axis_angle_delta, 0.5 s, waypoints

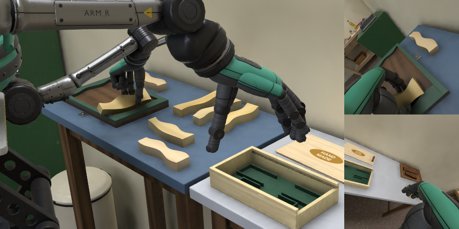R 412 -420 269, 0 0 -100, 100 0 0, 96, tips 15 -12 123, 21 106 124, 4 106 125, -13 107 122, -28 104 102. L 386 334 43, -3 -1 -100, 28 -96 1, 29, tips 15 -24 124, 23 -68 126, 7 -69 125, -10 -42 60, -21 -40 54. Base. Camera 131 -1087 638, 22 88 -41, 96 -28 -8

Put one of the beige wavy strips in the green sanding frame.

right position: 0.1 0.0 0.0; rotation: -0.49 0.87 0.07 0.1
left position: 0.0 0.0 1.5; rotation: -0.50 0.81 -0.31 0.5; gripper: 3.3; thumb: 0.0 0.2 0.0; index: 0.0 -0.1 0.0; middle: 0.0 -0.1 0.0; ring: 0.0 0.0 -0.1; little: 0.0 -0.1 -0.1
base: 0.0 0.0 0.0
